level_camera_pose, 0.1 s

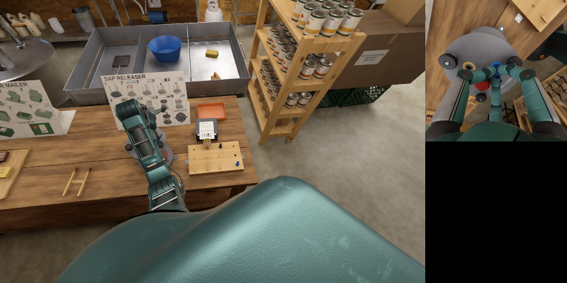R -259 630 414, 0 100 -5, 21 -5 -98, 6, tips 0 -9 151, 11 6 151, -11 6 152. Base. Head -46 57. Camera 840, 0 84 54, 100 0 0
R435658354500600495521495402006t500500500i500500500m500500500 B500500500 E500500

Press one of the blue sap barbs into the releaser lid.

R436657353500600495521495402029t500525483i469484474m532482473
